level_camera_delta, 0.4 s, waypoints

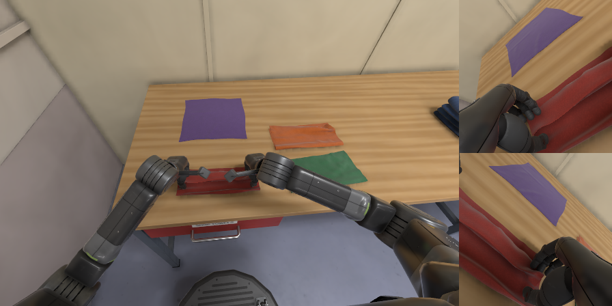R 75 567 357, 0 100 1, -16 -1 99, 31, tips 15 24 124, 21 70 125, 4 70 125, -13 71 122, -28 73 109. L -150 567 349, 0 100 1, 4 1 -100, 31, tips 15 -24 125, 21 -70 125, 4 -70 125, -13 -71 122, -27 -72 109. Base. Head -6 49. Camera 1389, 0 77 64, 100 0 0

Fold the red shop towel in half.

R500505500500500500501t500500500i500499500m500500500r500500500l500500500 L500505501501499501501t500500500i500500500m500500500r500500500l500500500 B500499500
